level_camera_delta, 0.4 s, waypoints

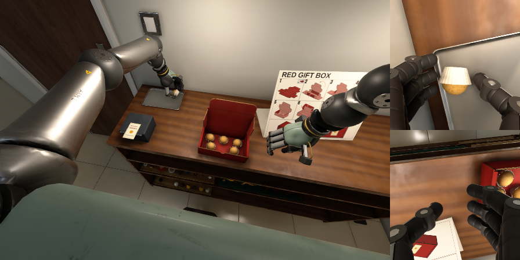R 302 471 247, -12 99 11, -97 -14 20, 31, tips 0 -25 145, 23 24 147, 0 24 147, -23 24 147. L -112 573 669, 30 95 12, -43 25 -87, 46, tips 0 33 145, 23 -31 146, 0 -31 147, -23 -31 146. Base. Head 11 55. Camera 605, 0 82 57, 100 0 0

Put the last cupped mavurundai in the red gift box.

R499500500500500500501t500500500i500501500m500500500r500500500 L500500500499502500487t500490500i500505500m500505500r500506500 B500500500 E499499
